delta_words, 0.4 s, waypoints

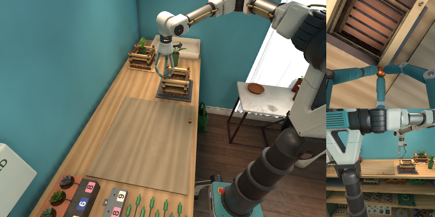R 25 580 841, 0 100 0, -18 0 -98, 11, tips 0 -12 199, 11 6 199, -10 6 199. Base. Camera 721, 2 71 70, 100 -3 0

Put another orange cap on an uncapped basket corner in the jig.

R down 5 close 11t500506498i490494496m508495497 B500500500
